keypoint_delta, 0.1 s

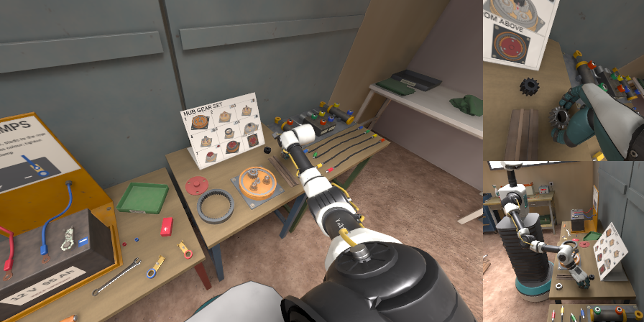R 246 625 662, 0 100 0, 7 0 100, 47, tips 15 15 124, 24 78 126, 6 78 125, -10 40 66, -22 39 59. Base. Camera 648, 3 72 69, 100 -4 0

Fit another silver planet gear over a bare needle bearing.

R500504500501500508500500492t500504500i500495500m500495500r500500500l500500500 B500500500
